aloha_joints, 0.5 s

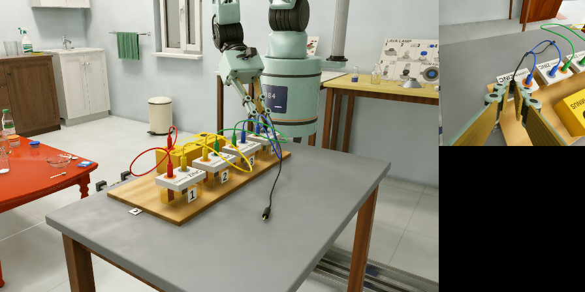R joints -2 48 141 -52 -50 -9, 639 225 104, 36 62 -70, 87 -50 0, 12. Torso joints 160. Camera 1572 745 388, -77 -55 -32, -59 81 0
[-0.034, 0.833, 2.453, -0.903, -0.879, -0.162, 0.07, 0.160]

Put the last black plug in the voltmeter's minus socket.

[-0.035, 0.831, 2.454, -0.901, -0.878, -0.158, 0.14, 0.160]
